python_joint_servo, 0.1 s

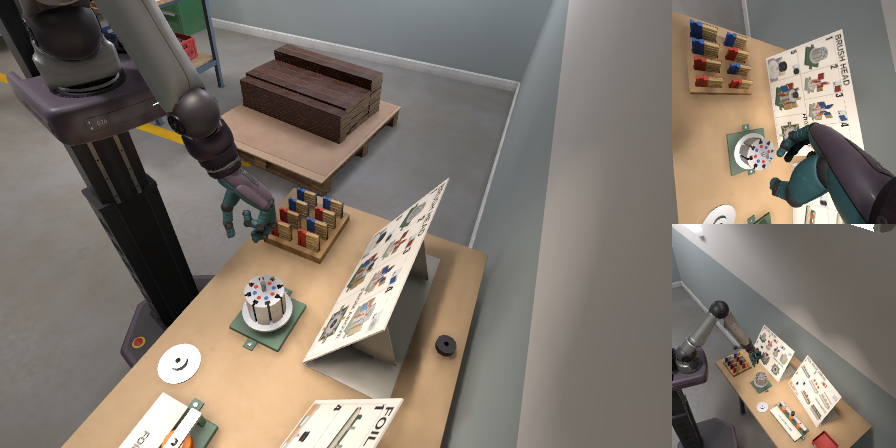R joints 6 39 12 118 -10 2 -50, 477 40 1107, 4 -41 -91, 54 77 -33, 30, tips 15 24 124, 24 69 125, 6 70 125, -10 40 66, -22 39 60. Torso joints 968. Base. Camera 925 -215 1625, -46 54 -71, 74 67 3
arm.servo_j([0.096, 0.684, 0.207, 2.054, -0.172, 0.040, -0.879])
arm.gripper.move(0.030)
arm.move_thumb(0.015, 0.024, 0.124)
arm.move_index(0.024, 0.069, 0.125)
arm.move_middle(0.006, 0.070, 0.125)
arm.move_ring(-0.010, 0.040, 0.066)
arm.move_little(-0.022, 0.039, 0.060)
torso.move(0.968)
base.move(0.000, 0.000, 0.000)

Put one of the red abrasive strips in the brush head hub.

arm.servo_j([0.058, 0.796, 0.289, 2.102, -0.439, -0.197, -0.950])
arm.move_thumb(0.015, 0.025, 0.124)
arm.move_middle(0.006, 0.069, 0.125)
arm.move_little(-0.021, 0.039, 0.060)
